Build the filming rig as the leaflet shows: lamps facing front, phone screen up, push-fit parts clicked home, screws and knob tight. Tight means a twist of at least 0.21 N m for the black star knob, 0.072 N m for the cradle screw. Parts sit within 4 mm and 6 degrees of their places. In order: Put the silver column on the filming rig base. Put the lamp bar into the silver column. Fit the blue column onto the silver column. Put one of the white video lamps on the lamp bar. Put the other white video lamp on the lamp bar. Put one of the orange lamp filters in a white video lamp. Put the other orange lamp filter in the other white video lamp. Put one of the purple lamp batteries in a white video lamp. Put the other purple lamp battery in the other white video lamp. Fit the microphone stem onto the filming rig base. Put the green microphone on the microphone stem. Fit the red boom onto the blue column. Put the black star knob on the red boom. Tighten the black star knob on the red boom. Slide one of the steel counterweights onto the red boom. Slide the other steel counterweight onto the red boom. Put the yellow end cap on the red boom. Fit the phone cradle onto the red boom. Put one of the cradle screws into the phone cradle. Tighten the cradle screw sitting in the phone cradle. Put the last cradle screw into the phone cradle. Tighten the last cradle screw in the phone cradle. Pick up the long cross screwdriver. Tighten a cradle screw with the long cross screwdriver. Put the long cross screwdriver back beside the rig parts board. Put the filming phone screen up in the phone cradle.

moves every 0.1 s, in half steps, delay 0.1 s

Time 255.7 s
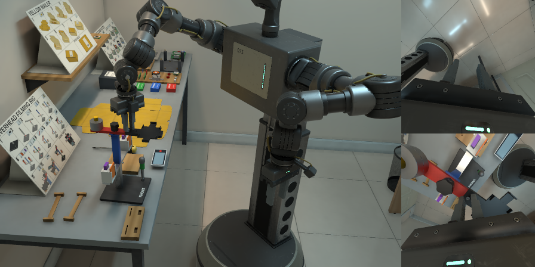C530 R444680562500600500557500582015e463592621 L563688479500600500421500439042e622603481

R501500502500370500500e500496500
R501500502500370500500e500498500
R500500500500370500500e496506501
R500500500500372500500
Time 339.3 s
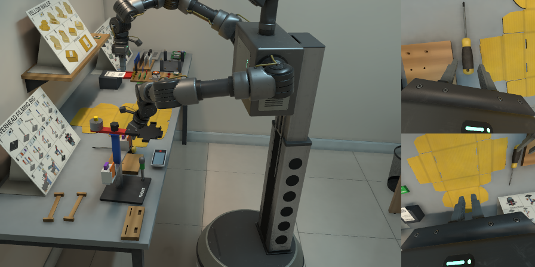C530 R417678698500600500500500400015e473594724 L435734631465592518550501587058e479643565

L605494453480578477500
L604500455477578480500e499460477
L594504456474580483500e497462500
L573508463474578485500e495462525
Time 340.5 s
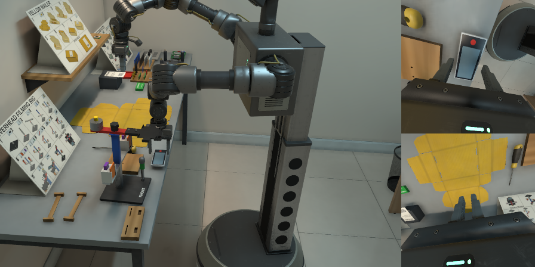C530 R417678698500600500500500400015e473594724 L466739616500600500600500496066e478632568

hold
hold
hold
L500506500
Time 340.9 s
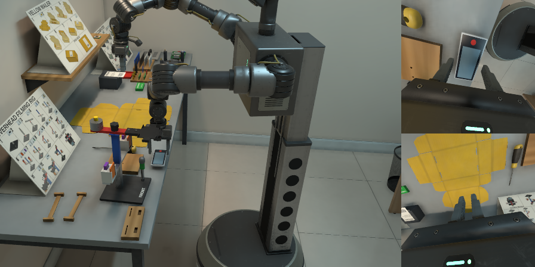C530 R417678698500600500500500400015e473594724 L466739616500600500600500496066e478633568

L500512500
L503524500
L503530500
L502528499
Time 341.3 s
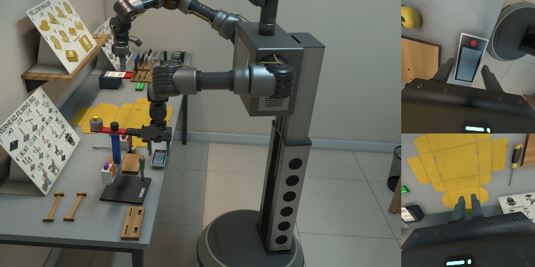C530 R417678698500600500500500400015e473594724 L466743616500600500600500496066e478636569

L499518498501500502500
L500510500
hold
hold
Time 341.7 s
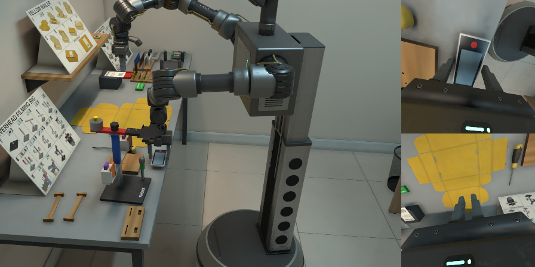C530 R417677698500600500500500400015e473594724 L466745616500600500600500496066e478638569

L500500500500500500460
L500500500500500500460
L500500500500500500460
L500498500500500500460
L500498500500500500490
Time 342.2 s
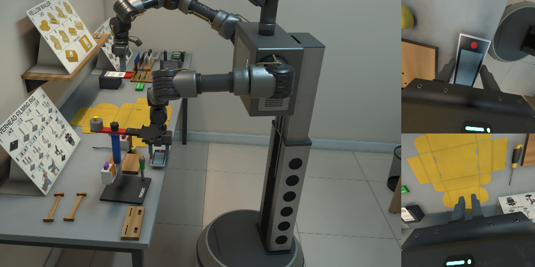C530 R417678698500600500500500400015e473594724 L466745616500600500600500496057e478638569

L500498500500500500490
L500500500500500500490
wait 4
L502490499
L502476499
L500454494
Re501500502 L502434487e499444480
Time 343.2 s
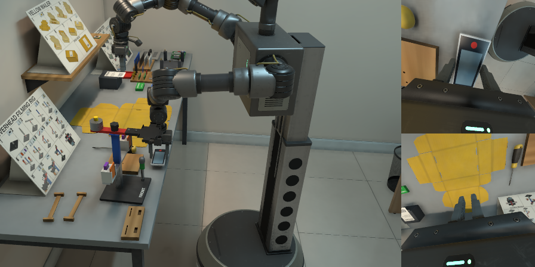C530 R417678698500600500500500400015e473594724 L466743615500600500600500496057e478635567

L502408477e501420470
L503388470500502500500
L504376465
L503370463
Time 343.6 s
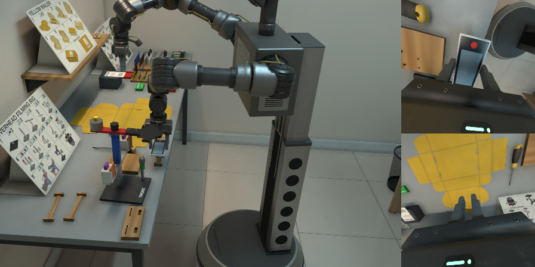C530 R417678698500600500500500400015e473594724 L466725611499600500600501495057e479618560

L501368462499502498500
L503366460e532398454
L503366458499504498500e539398450
L503368452e545402448
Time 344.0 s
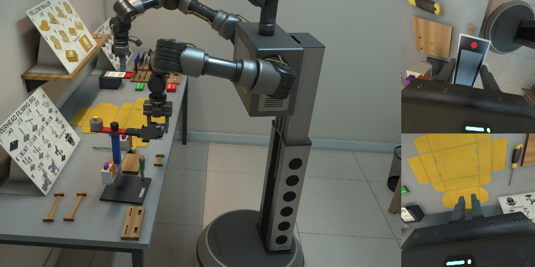C530 R417678698500600500500500400015e473594724 L466699604500600500600500494057e484599550

L502380445e549416444
L502394438500502500500e551428443
L499424432e545450442
L498450428500504500500
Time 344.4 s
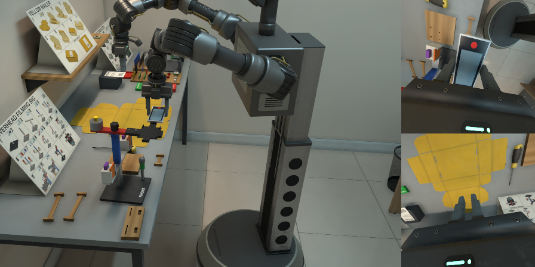C530 R418678698500600500500500400015e473594724 L467677593499600500600501492057e494585539

L496476413
L496486400499504498500
L497492396500504500500
L500494402500504500500
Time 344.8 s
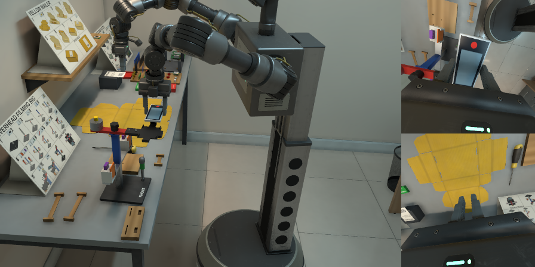C530 R417678698500600500500500400015e473594724 L466672576500600500599500490057e501584525

L501502425e530502452
L502510451500502500500
L499512477
L501510492
